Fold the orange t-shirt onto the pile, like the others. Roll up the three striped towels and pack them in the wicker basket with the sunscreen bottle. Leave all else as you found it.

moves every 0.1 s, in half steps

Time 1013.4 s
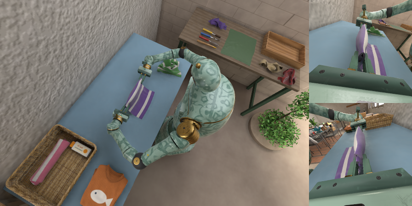C564 R499760416465522409407498536013e588729477 L478760366536523591593502463014e505728264

R510464500478502506500 L508464492520498488500
R510468500480502500500 L508466494516498484500
R506478502476504472500 L504478494500496464500
R504490504472506444500 L500492494482494440500
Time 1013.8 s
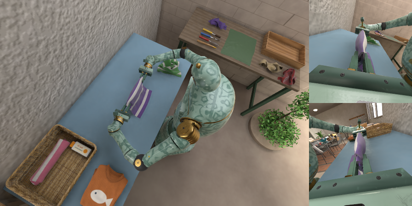C564 R500753416464510407408510537013e590729477 L480754365537509593593490464014e507729263

R502500504470508430500 L498500496472492430500
R502500504470508426500 L498500496470492428500
R502500504472508426500 L498500494472492426500
R502500504472508428500 L498500496472492426500
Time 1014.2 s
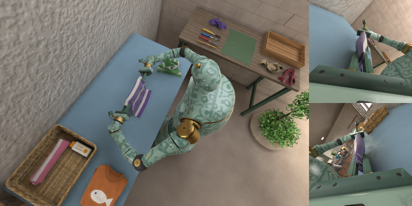C564 R500753416464509407425557534013e589727478 L480754365537509593579444475014e505727263

R502500504472508426500 L498500496470494426500e490480500
R500500504472508426500 L498500496470494426500
R500500504472508426500e494480508 L498500496470492426500
R502500504470510426500 L498500496470492428500
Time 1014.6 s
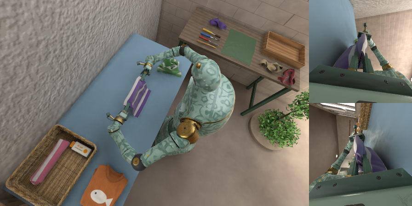C564 R500753416464509407475595518013e587724480 L480754365537508593530405497014e504723263

R502500504472510426500 L498500496470494428500
R502500504472508426500 L498500496470492426500
R502502506472508426500 L498502496468492426500
R502502506472508426500e492478506 L498500496468492426500e490478502
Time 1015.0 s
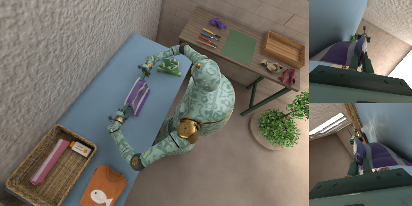C564 R500753416464508407530595497013e586721480 L480754365537508593476405518014e502721263

R502500504472508426500 L498500496470492428500
R502500504472508424500 L498500494470494428500
R502502504472508424500 L498502494470494426500
R500502506472508426500 L498502496468492426500
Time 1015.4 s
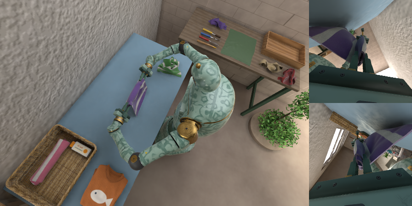C564 R501753415464508407574563476013e584717481 L480754365537508593430437533014e500717264

R500500506472508426500 L498502496468492428500
R502500504472508426500 L498500494470494428500e490476504
R502500504472506426500e488476502 L498500494470494428500
R502502504472506424500 L498500496468494426500
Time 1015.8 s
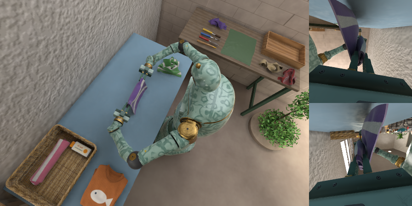C564 R500753416464508407593509464013e582713481 L480754365537508593408491537014e498713265

R502502504474508426500 L498500496468494426500
R504502504472508426500 L498502496468492426500
R502500506472506426500 L498500496468492428500
R502500506472506426500 L498500496470494428500
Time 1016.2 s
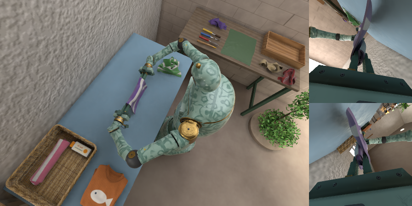C564 R500753416463508407583458463013e580710481 L480754365536508593414542530014e497709266

R502502504472506424500 L498500496470494426500
R502502504472506424500e484474498 L498500496470494426500
R502500504472506426500 L500500496470494428500
R502500502472506426500 L500502496470494428500
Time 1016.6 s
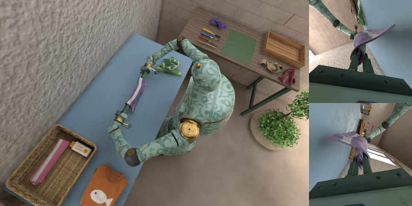C564 R500753416463508407546415474013e577705481 L480754365536508593449585513014e495706268

R502500502472506426500 L498500496470494426500
R504500502472506426500e494488498 L498500496470494426500
R504500502472506426500e500498500 L500500496468494426500e496490504
R502500504472506426500 L500500498468494428500e500498498
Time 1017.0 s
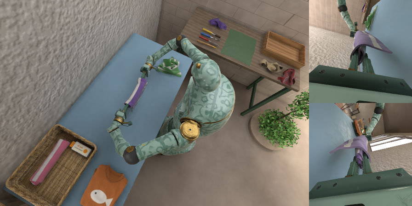C564 R500753416464508407486401497013e576703481 L480754365536508593508599488014e494703270

R502500504472506426500 L500500498470494428500
R502500502474506430500 L500500496472494432500
R502500502482504456500 L500500496482496456500
hold
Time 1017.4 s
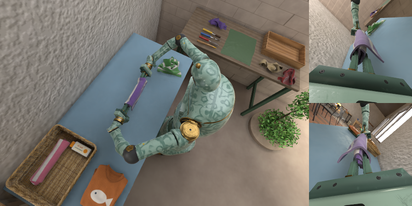C564 R500753416464509407445417513013e573700480 L480754365536509593549583473014e493701271

hold
hold
hold
hold
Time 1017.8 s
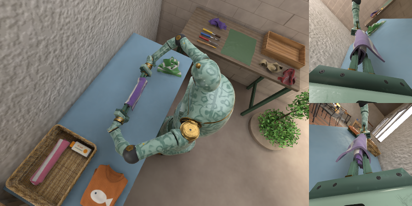C564 R500753416464508407444419515013e573700480 L480754365536509593551581473014e493701271

hold
hold
hold
hold
